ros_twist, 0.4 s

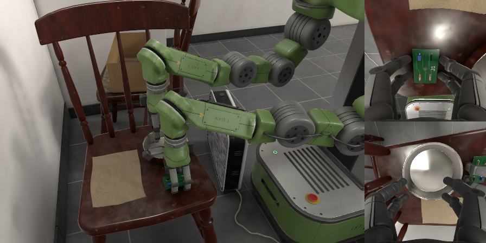R 643 -89 521, 0 0 -100, 3 100 0, 70, tips 18 -43 147, 18 43 146, -18 43 146, -18 -43 146. L 631 71 449, 0 0 -100, -1 -100 0, 54, tips 18 34 147, 18 -35 146, -18 -35 146, -18 35 146. Camera 770 635 1100, -22 -77 -60, -96 28 -1

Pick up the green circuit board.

right_twist: {linear: {x: 0.000, y: 0.000, z: 0.000}, angular: {x: 0.00, y: 0.00, z: 0.00}}
right_gripper: {position: 0.070}
right_thumb: {thumb_x: 0.000, thumb_y: 0.000, thumb_z: 0.000}
right_index: {index_x: 0.000, index_y: 0.000, index_z: 0.000}
right_middle: {middle_x: 0.000, middle_y: 0.000, middle_z: 0.000}
right_ring: {ring_x: 0.000, ring_y: 0.000, ring_z: 0.000}
left_twist: {linear: {x: -0.001, y: -0.002, z: -0.002}, angular: {x: 0.00, y: 0.00, z: 0.00}}
left_gripper: {position: 0.031}
left_thumb: {thumb_x: 0.000, thumb_y: -0.019, thumb_z: -0.004}
left_index: {index_x: 0.000, index_y: 0.023, index_z: -0.004}
left_middle: {middle_x: 0.000, middle_y: 0.024, middle_z: -0.004}
left_ring: {ring_x: 0.000, ring_y: -0.023, ring_z: -0.004}
